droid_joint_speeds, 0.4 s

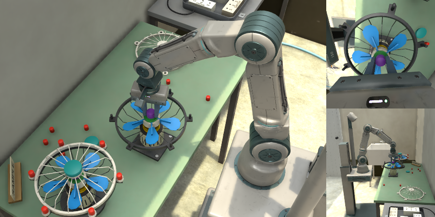R joints -14 9 -15 122 3 49 77, 444 -3 177, 0 0 -100, 99 16 0, 29. Torso joints 480. Base. Camera 97 746 1199, 24 -59 -77, -93 -37 0

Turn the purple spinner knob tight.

[-0.30, 0.02, -0.34, 0.00, 0.08, 0.01, 1.87, 1.00, 0.000, 0.000, 0.000, 0.000]
